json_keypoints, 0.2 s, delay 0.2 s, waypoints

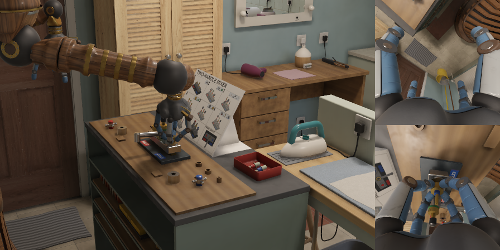R 660 -26 103, 0 19 -98, -81 57 11, 28, tips 0 -24 178, 22 -2 177, 1 24 178, -25 0 179. L 342 487 283, 0 0 -100, 0 -100 0, 195, tips 0 110 179, 110 0 179, 0 -110 179, -110 0 179. Base. Camera -133 -1830 884, 40 85 -35, 90 -43 -1
{"right": {"points": [660.1, -48.8, 220.8, 679.3, -39.9, 100.3, 640.4, -12.4, 105.7], "thumb": [0.0, -23.5, 177.7], "index": [22.4, -2.2, 177.4], "middle": [1.0, 24.0, 178.1], "ring": [-25.1, -0.3, 179.5]}, "left": {"points": [342.7, 487.5, 402.6, 342.5, 379.5, 282.9, 342.3, 594.9, 282.3], "thumb": [0.0, 109.7, 178.8], "index": [109.8, 0.0, 178.8], "middle": [0.0, -109.8, 178.8], "ring": [-109.8, 0.0, 178.8]}, "base": [0.0, 0.0, 0.000]}

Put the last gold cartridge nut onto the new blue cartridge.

{"right": {"points": [660.2, -49.1, 220.5, 662.8, -41.6, 99.6, 657.2, -10.0, 105.9], "thumb": [0.0, -14.4, 172.8], "index": [10.3, -0.3, 172.4], "middle": [-0.8, 11.4, 171.5], "ring": [-8.0, -1.5, 170.4]}, "left": {"points": [342.6, 487.3, 402.6, 342.5, 379.5, 282.7, 342.4, 594.9, 282.5]}, "base": [-0.6, -0.4, 0.000]}
